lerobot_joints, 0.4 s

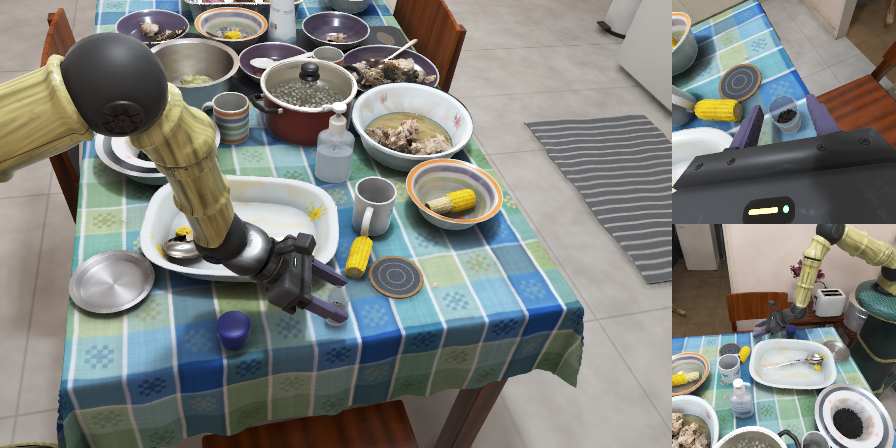R joints -2 63 11 106 -150 48 -18, 690 43 802, 79 -18 -58, -22 -97 0, 60. Torso joints 670. Camera 488 -512 1549, 22 68 -70, 97 -23 8
{"j1.pos": -1.9, "j2.pos": 62.7, "j3.pos": 11.4, "j4.pos": 106.2, "j5.pos": -149.6, "j6.pos": 48.3, "j7.pos": -17.9, "grip.pos": 55, "t1.pos": 669.9}

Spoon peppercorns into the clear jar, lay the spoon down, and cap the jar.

{"j1.pos": -4.9, "j2.pos": 54.1, "j3.pos": 11.3, "j4.pos": 111.1, "j5.pos": -138.9, "j6.pos": 47.2, "j7.pos": -19.6, "grip.pos": 41, "t1.pos": 669.9}
